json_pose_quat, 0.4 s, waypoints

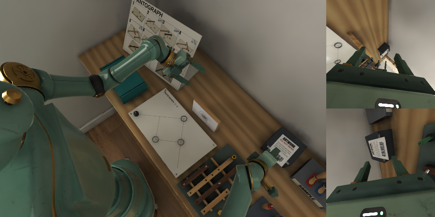R 693 -255 126, 78 9 -63, -61 -15 -78, 61. L 603 147 209, 56 -54 -63, 64 -20 74, 82. Base. Camera 297 -253 955, 15 40 -90, 88 -47 -6
{"right": {"position": [0.693, -0.255, 0.126], "rotation": [0.311, -0.696, 0.573, -0.301], "gripper": 0.061}, "left": {"position": [0.603, 0.147, 0.209], "rotation": [0.417, 0.768, 0.473, 0.108], "gripper": 0.082}, "base": [0.000, 0.000, 0.000]}

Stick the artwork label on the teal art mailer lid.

{"right": {"position": [0.731, -0.252, 0.094], "rotation": [0.309, -0.693, 0.576, -0.302]}, "left": {"position": [0.603, 0.147, 0.208]}}
